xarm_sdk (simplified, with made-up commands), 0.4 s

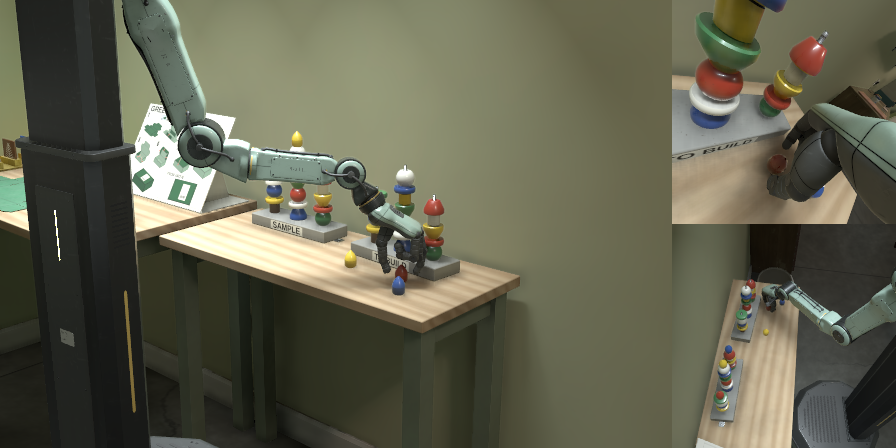R 449 -441 36, 0 0 -100, 50 -87 0, 32, tips 19 20 148, 19 91 150, 8 52 90, -13 49 79. Camera -1238 -1545 738, 76 59 -28, 61 -79 0
arm.set_servo_cartesian([449.2, -441.3, 35.8, -179.9, -0.1, 30.1])
arm.set_gripper_position(237)
arm.move_thumb(19.5, 20.4, 148.4)
arm.move_index(19.5, 91.0, 149.7)
arm.move_middle(7.9, 52.1, 89.8)
arm.move_ring(-13.3, 48.7, 79.3)

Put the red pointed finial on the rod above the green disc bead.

arm.set_servo_cartesian([449.0, -441.1, 21.5, -180.0, -0.1, 30.0])
arm.set_gripper_position(180)
arm.move_thumb(19.4, 25.6, 148.4)
arm.move_index(19.6, 85.5, 149.7)
arm.move_middle(7.8, 52.2, 89.9)
arm.move_ring(-13.3, 48.7, 79.0)
